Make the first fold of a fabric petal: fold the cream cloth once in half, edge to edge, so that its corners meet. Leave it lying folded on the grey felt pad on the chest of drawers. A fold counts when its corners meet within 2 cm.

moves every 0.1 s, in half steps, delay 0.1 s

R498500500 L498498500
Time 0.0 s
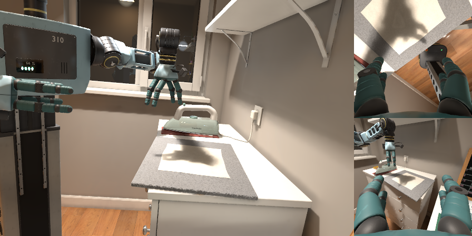C512 R437522377583507555556495417112t519434631i519566631m481566631r481434631e322546362 L490532460500600500433500426112t519566631i519434631m481434631r481566631e476497532

R498504500 L498504500
R498518500e500518500 L498518500e500518500
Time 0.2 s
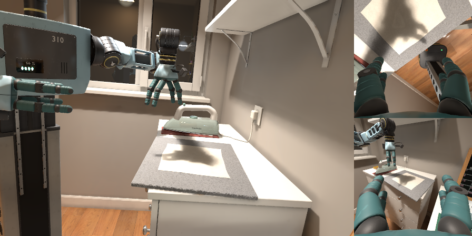C512 R437522377583507555556495417112t519434631i519566631m481566631r481434631e322546362 L490532460500600500433500426112t519566631i519434631m481434631r481566631e476497532

R498536500e500536500 L498536500e500536500
R498552500e498550502 L498552500e498550500
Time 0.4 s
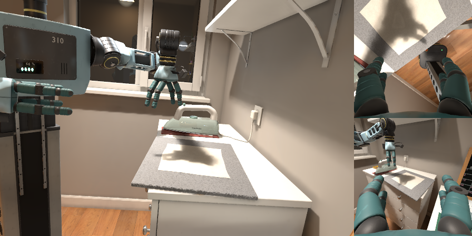C512 R437524376583507555556495417112t519434631i519566631m481566631r481434631e321547362 L490534460500600500433500426112t519566631i519434631m481434631r481566631e476498532

R498558500e498552504 L498558500e498554502
R496556502e498552504 L496554502e498552502
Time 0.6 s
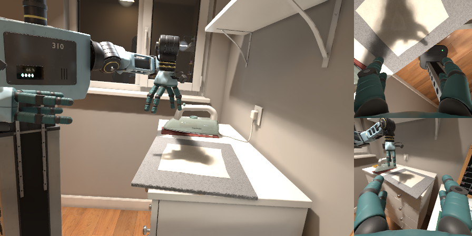C512 R437529376583507555556495417112t519434631i519566631m481566631r481434631e322551362 L490539459500600500433500426112t519566631i519434631m481434631r481566631e476502532

R496552502e498552502 L496550502e498552500
R496544500e502550498 L496544502e500550500
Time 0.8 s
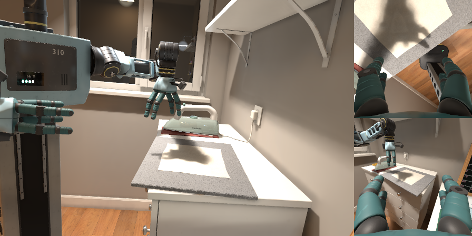C512 R437534377583507555556495417112t519434631i519566631m481566631r481434631e321556363 L490544460500600500433500426112t519566631i519434631m481434631r481566631e476507532

R498532500e503544492 L498534500e504542498
hold
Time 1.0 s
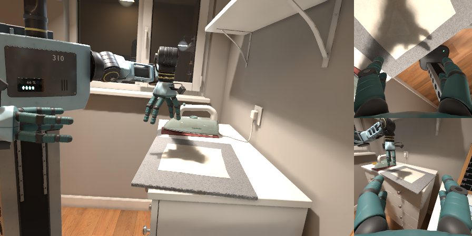C512 R437538377583507555556495417112t519434631i519566631m481566631r481434631e321560363 L490548460500600500433500426112t519566631i519434631m481434631r481566631e475511532

hold
hold
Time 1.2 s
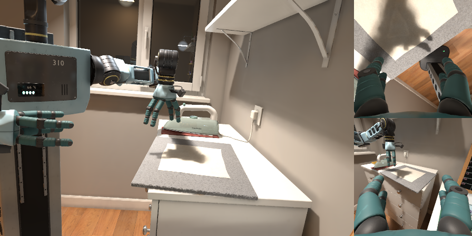C512 R437539376583507555556495417112t519434631i519566631m481566631r481434631e322563362 L490549460500600500433500426112t519566631i519434631m481434631r481566631e476514532

hold
R515502511498498502500t500509500i500491500m500491500r500509500 L509500491494504496500t500490500i500510500m500510500r500490500
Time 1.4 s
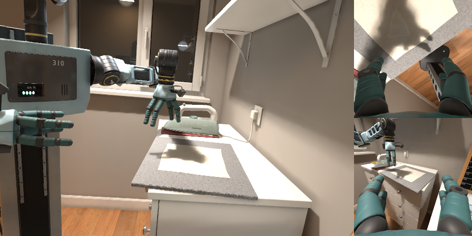C512 R437539377583507555556495417112t519434631i519566631m481566631r481434631e322563362 L490549460500600500433500426112t519566631i519434631m481434631r481566631e476514532

R534506521495494506500t500512500i500488500m500488500r500512500 L524502478490510495500t500488500i500512500m500512500r500488500
R557508536491490509500t500511500i500489500m500489500r500511500 L541504465483516491500t500489500i500511500m500511500r500489500
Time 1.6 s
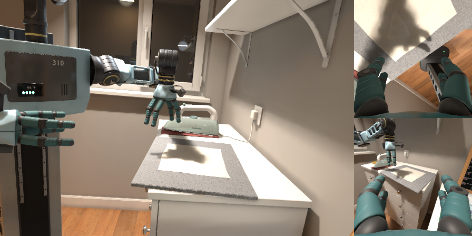C512 R438539378583508556556495417106t519439632i519562632m481562632r481438632e322563361 L491549459501600498432499427106t519560632i519439632m481439632r481561632e476514532

R572512544489486513500t500511499i500490499m500490499r500510499 L553504456477522490500t500489500i500511500m500511500r500489500
R582514550487484515500t500511500i500489500m500489500r500511500 L560506449473526488500t500489500i500511500m500511500r500489500
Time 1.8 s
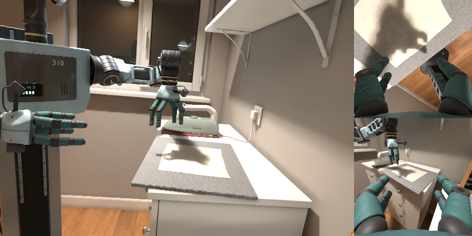C512 R444540381580512558559494420092t519446631i519554632m481554632r481446632e328564358 L495550455503600493428497431092t519554631i519446631m481446631r481554631e477514531

R587516553485484515500t500511500i500489500m500489500r500511500 L562506447471528486500t500489500i500511500m500511500r500489500
R587516555483484515500t500512500i500488500m500488500r500512500 L560508447469528484500t500489500i500511500m500511500r500489500
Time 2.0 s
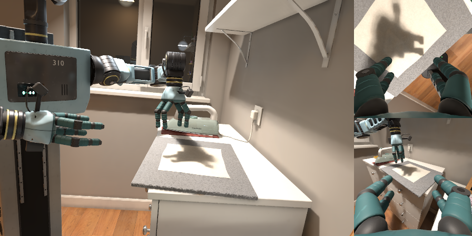C512 R451542385577518562564494423078t519454631i519548631m481548631r481452631e337564354 L501550450505599485422494437078t519546631i519452631m481452631r481548632e477513530

R585518553483484517500t500505500i500489500m500489500r500511500 L558508447467528485500t500491500i500511500m500511500r500489500
R580520552483484517500t500505500i500496500m500496500r500504500 L556510449467528485500t500496500i500504500m500504500r500496500
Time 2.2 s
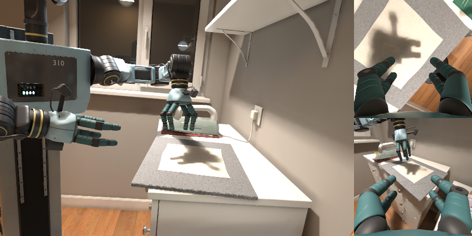C512 R459544390572524565568493427065t519461631i519542631m481542631r481458631e348564352 L506551445507597476417492445066t519540631i519458631m481458631r481542632e478512530

R580520550483484517500t500503500i500496500m500496500r500504500 L556510451467528485500t500497500i500504500m500504500r500496500
R578522550483484515500t500504499i500495499m500495499r500505499 L556510451467528485500t500497499i500503499m500503499r500497499
